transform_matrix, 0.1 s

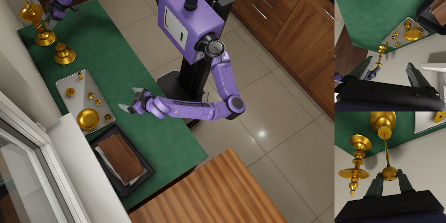R 660 -352 277, 63 -16 -76, 24 97 0, 41. L 534 214 259, 29 -76 -58, 93 36 0, 93. Base. Camera 752 721 1335, -28 -30 -91, -83 56 7
right matrix: -0.741 0.240 0.627 0.660 0.183 0.971 -0.156 -0.352 -0.646 -0.001 -0.764 0.277; gripper: 0.041
left matrix: -0.210 0.933 0.291 0.534 0.539 0.359 -0.762 0.214 -0.815 -0.003 -0.579 0.259; gripper: 0.093
base: 0.000 0.000 0.000

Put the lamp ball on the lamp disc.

right matrix: -0.741 0.240 0.628 0.660 0.182 0.971 -0.156 -0.352 -0.647 -0.001 -0.763 0.272; gripper: 0.030
left matrix: -0.210 0.933 0.291 0.534 0.539 0.359 -0.762 0.215 -0.816 -0.003 -0.579 0.259
